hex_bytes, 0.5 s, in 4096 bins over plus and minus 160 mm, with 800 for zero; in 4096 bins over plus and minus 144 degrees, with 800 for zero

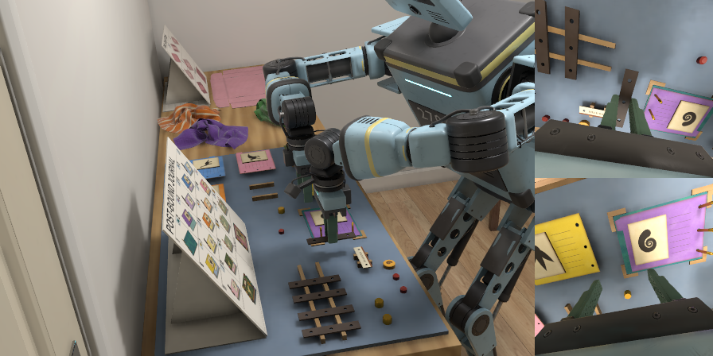R 31 694 1322, 1 100 -1, 13 -1 -99, 80. L 77 698 1107, 0 100 0, -14 0 99, 19. Base. Camera 763, -4 44 90, 100 9 0

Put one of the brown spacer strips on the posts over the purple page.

4B33727A580080080045C6E58F1805800800800E8B800800800
